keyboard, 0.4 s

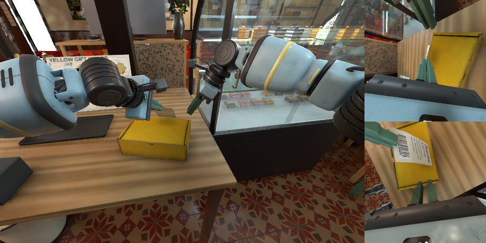R 32 251 447, -49 87 7, 13 0 99, 12. L -80 222 414, 35 63 70, -8 76 -64, 0. Base. Camera 403, 0 56 83, 100 0 0

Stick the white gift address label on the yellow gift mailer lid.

R> a1 L> a1 f16 x1
